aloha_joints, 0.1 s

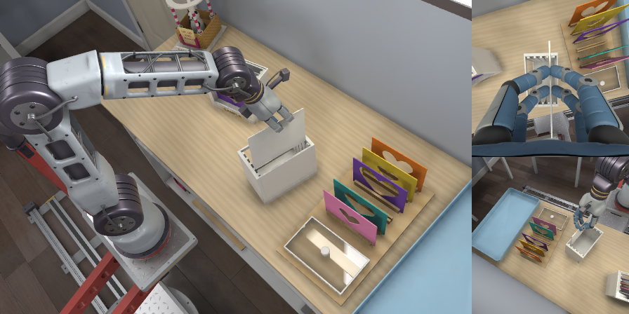R joints 24 -1 117 5 44 76, 734 -183 318, 35 -9 -93, -24 -97 1, 0, tips 18 -7 146, 18 6 146, -18 8 146, -18 -8 146. Torso joints 374. Base. Camera 331 -719 1195, 24 51 -83, 72 -67 -21
[0.427, -0.022, 2.040, 0.089, 0.765, 1.328, 0.00, 0.018, -0.007, 0.146, 0.018, 0.006, 0.146, -0.018, 0.008, 0.146, -0.018, -0.008, 0.146, 0.374, 0.000, 0.000, 0.000]

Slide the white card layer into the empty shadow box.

[0.428, -0.013, 2.047, 0.091, 0.749, 1.326, 0.00, 0.018, -0.004, 0.144, 0.018, 0.002, 0.144, -0.018, 0.003, 0.145, -0.018, -0.003, 0.145, 0.374, 0.000, 0.000, 0.000]
